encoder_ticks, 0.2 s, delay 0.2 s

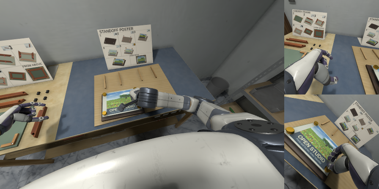R joints 35 28 -61 136 16 -104 60, 394 -53 88, 0 0 -100, 98 19 0, 9, tips 15 34 125, 24 59 126, 6 59 125, -10 40 66, -21 40 59. L joints 29 111 -63 126 9 -5 136, 428 401 150, 28 -58 -77, -90 -44 0, 38, tips 11 -9 124, 21 -88 125, 5 -36 72, -9 -34 63, -20 -35 59. Torso joints 705. Base. Head -15 56. Camera 119 -18 584, 54 -14 -83, -26 -97 0
2450,2371,1355,3601,2225,862,2735,9,15,34,125,24,59,126,6,59,125,-10,40,66,-21,40,59,2374,3312,1332,3476,2153,1991,3596,38,11,-9,124,21,-88,125,5,-36,72,-9,-34,63,-20,-35,59,705,0,0,2048,1877,2686

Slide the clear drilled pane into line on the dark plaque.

2464,2470,1381,3615,2373,1041,2554,38,15,21,125,24,73,126,6,73,125,-10,40,66,-21,40,59,2374,3312,1332,3475,2153,1991,3596,37,11,-9,124,22,-87,125,5,-36,72,-9,-34,64,-20,-35,59,705,0,0,2048,1877,2686
